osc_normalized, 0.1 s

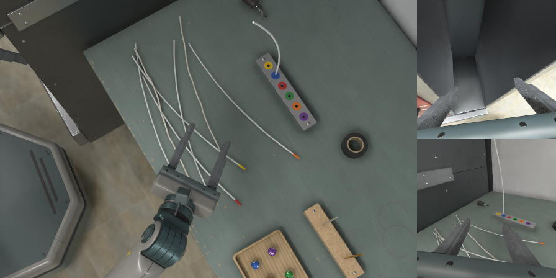R 681 -284 981, 67 67 -34, 63 -74 -22, 74. L 354 245 741, 64 -24 -73, 1 -95 32, 128. Camera 548 -564 2096, 12 24 -96, 91 -42 0

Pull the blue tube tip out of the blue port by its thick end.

[0.123, 0.064, -0.045, -0.039, 0.023, -0.030, 0.08, 0.000, 0.000, 0.000, 0.000, 0.000, 0.000, -1.00]
